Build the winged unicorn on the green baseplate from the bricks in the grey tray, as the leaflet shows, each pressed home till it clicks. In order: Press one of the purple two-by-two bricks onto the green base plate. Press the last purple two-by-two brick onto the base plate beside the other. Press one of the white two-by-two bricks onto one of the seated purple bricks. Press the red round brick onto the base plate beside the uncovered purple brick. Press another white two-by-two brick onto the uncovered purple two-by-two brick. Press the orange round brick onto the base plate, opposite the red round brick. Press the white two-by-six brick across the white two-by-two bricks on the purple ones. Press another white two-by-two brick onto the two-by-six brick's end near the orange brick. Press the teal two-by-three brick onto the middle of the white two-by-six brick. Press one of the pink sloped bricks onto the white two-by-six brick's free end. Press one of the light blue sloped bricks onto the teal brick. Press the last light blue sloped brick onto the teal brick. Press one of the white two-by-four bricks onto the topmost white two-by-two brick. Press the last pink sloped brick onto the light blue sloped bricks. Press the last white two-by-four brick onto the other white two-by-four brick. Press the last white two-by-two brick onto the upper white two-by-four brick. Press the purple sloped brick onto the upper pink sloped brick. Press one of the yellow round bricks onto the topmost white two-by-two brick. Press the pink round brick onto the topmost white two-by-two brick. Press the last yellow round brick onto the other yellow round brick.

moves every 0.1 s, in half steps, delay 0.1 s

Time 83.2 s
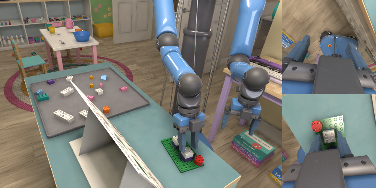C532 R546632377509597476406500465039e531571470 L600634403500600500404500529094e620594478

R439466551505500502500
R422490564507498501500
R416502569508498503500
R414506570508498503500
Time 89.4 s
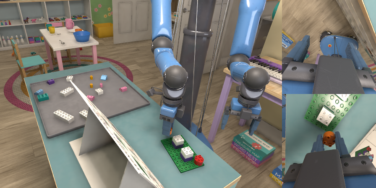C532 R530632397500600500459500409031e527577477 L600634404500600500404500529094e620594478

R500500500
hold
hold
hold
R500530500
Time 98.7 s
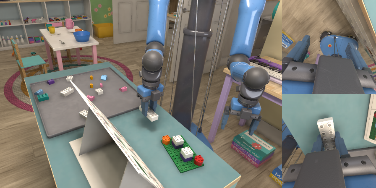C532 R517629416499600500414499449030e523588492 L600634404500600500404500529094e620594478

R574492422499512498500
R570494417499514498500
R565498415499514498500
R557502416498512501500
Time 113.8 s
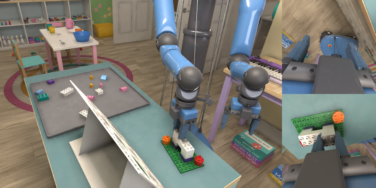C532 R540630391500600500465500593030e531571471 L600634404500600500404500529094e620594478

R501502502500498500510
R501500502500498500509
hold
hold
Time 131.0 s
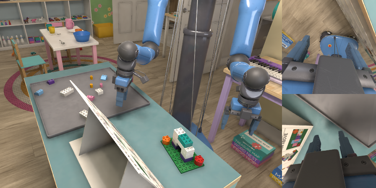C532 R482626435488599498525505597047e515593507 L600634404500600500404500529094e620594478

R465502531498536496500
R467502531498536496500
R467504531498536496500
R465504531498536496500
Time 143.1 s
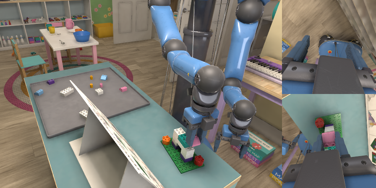C532 R548622372500600500407500464030e536574450 L600669403500600500404500529094e620628478

hold
hold
L499500503
hold
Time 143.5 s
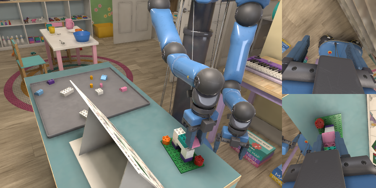C532 R548622372500600500407500464030e536575450 L600669404500600500404500529094e620629478

hold
R498514501
R498526501
R499528503
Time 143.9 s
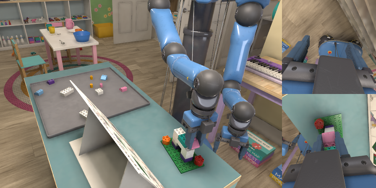C532 R548625372500600500407500464030e536575451 L600669404500600500404500529094e620629478

R500520504
R499514503
R500510500
R501510502
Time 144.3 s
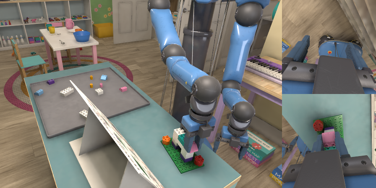C532 R548629372500600500407500464030e536577451 L600669404500600500404500529094e620629478

R501510502
R500510500
R500514500
hold
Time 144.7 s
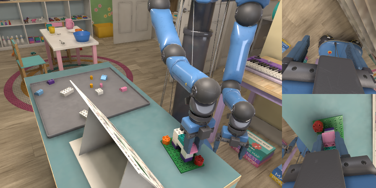C532 R548630372500600500407500464030e536577451 L600669404500600500404500529094e620629478

hold
R500504500
R500500500500500500510
R500500500500500500509
hold
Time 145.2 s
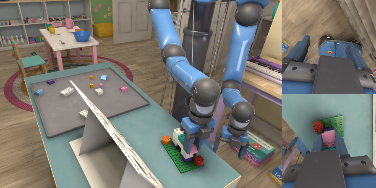C532 R548630372500600500407500464030e536577451 L600669404500600500404500529094e620629478

hold
R500496500
R500478500496500500500
R499456498491500499500
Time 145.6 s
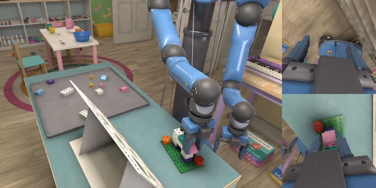C532 R548630372500600500407500464039e536578452 L600669404500600500404500529094e620629478

R501436497482498499500
R500418494472496496497
R497404493471494497500
R493394492473492498500
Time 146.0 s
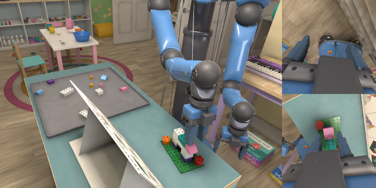C532 R548614371502599483407496462039e536585455 L600669404500600500404500529094e620629478

R487392490471492499500
R480394489472492501500
R469398487475492502500
R457402485478492505500
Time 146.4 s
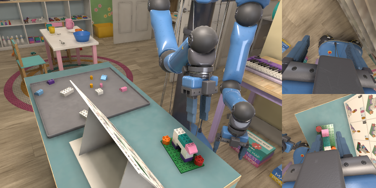C532 R544590369504593463410487458036e533583454 L600669404500600500404500529094e620629478

R439414484483494507500
R422430482489494509500
R405456485497496510500
R397480486505496511500 L500500500
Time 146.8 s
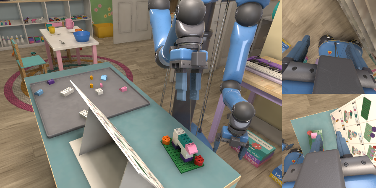C532 R529573365501588453413477456036e525576450 L600669404500600500404500529094e620629478

R392496490511496511500
R392504494517494510500
R392508501521494509500
R392508505522494506500
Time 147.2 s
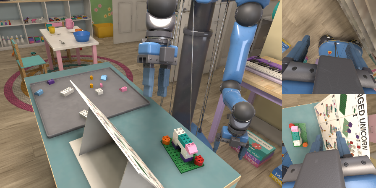C532 R505572363496593462417476450036e513566447 L600669404500600500404500529094e620629478

R393506509523494504500
R392504511523494504500
R394506515519494503500
R395506519514492503500
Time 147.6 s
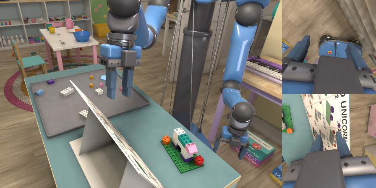C532 R481574365495598479420483442036e500551447 L600670404500600500404500529094e620629478

R395506523510492503500
R396504525502492504500
R397504529498492505500
R397506533497492508500
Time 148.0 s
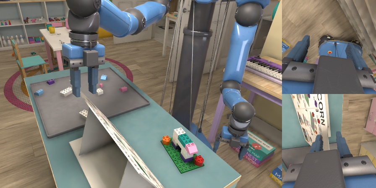C532 R457575370494598484425485436036e488544451 L600670404500600500404500529094e620629478

R399506539497492508500
R401506544499492507500
R404504552502492506500
R409506558506492504500
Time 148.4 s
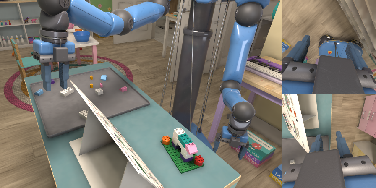C532 R435577380490598482430480432036e477546456 L600670404500600500404500529094e620629478

R413506563507492501500
R418506568507492501500
R422506573507492501500
R423506577506492500500
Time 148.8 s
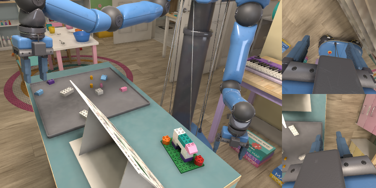C532 R416578394490599487434483426036e467546463 L600669404500600500404500529094e620629478

R427504581506492500500
R433504584505492502500
R435506585502492504500
R438506586499492507500
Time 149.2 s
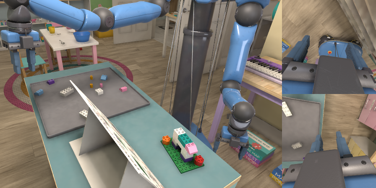C532 R400580412490599490439485422036e458551472 L600669404500600500404500529094e620629478

R439506590495492515500
R443504592493492520500
R447504593492494523500
R450504594494494522500
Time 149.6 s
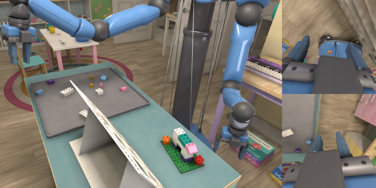C532 R386581432479596484447475419036e453569484 L600669404500600500404500529094e620629478

R451504598497494519500
R456506598500494517500
R461520596505494511500
R467538593508494503500
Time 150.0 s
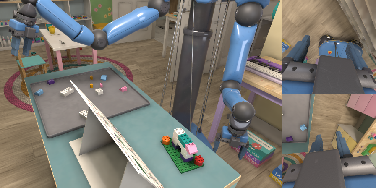C532 R376582454466592481455467417036e451579496 L600669404500600500404500529094e620629478

R473558582511494495500
R481576570514494488500
R490592554515494483500
R497600540515492479500
